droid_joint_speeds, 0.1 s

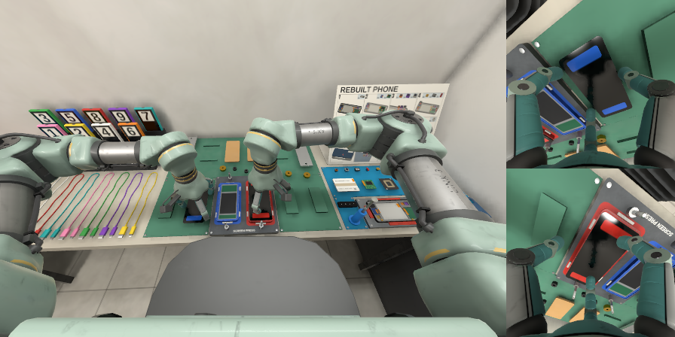R joints 88 19 -91 115 -130 113 147, 400 -40 50, 1 -6 -100, -4 100 -6, 88, tips 0 -52 147, 45 26 147, -45 26 146. L joints 85 44 -95 127 -130 103 143, 390 176 20, 1 0 -100, -4 100 0, 92, tips 0 54 147, 47 -27 147, -47 -27 146. Torso joints 287. Base. Head 0 48. Camera 105 0 517, 67 0 -75, 0 -100 0

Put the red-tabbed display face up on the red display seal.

[-0.04, 0.01, -0.03, 0.00, -0.04, -0.03, 0.01, 0.38, 0.000, 0.000, 0.000, 0.000, 0.000, 0.000, 0.000, 0.000, 0.000, 0.00, 0.00, 0.00, 0.00, 0.00, 0.00, 0.00, 0.36, 0.000, 0.000, 0.000, 0.000, 0.000, 0.000, 0.000, 0.000, 0.000, 0.000, 0.000, 0.000, 0.00, 0.00, 0.00]
